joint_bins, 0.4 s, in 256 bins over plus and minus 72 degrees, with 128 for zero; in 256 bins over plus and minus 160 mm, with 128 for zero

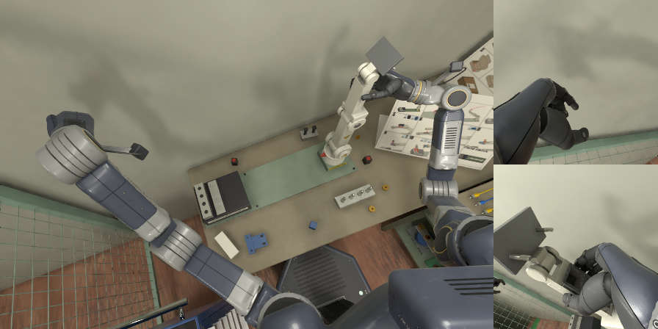R joints 46 50 -22 89 98 -74 46, 540 -209 486, 0 100 0, 100 0 1, 38, tips 15 20 124, 20 73 125, 4 74 125, -13 74 121, -28 73 109. L joints 37 102 -12 54 15 -96 -43, 585 514 624, 19 63 -75, -98 15 -11, 21, tips 15 -21 125, 15 -72 126, 6 -44 75, -10 -40 66, -21 -39 60. Torso joints 596. Base. Camera 188 187 1065, 41 -3 -91, -34 -93 -13

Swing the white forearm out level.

128 128 128 128 128 128 128 60 128 128 128 128 128 128 128 128 128 128 128 128 128 128 128 137 127 107 118 148 131 144 58 128 128 128 128 128 128 128 128 128 128 128 128 128 128 128 128 128 128 128
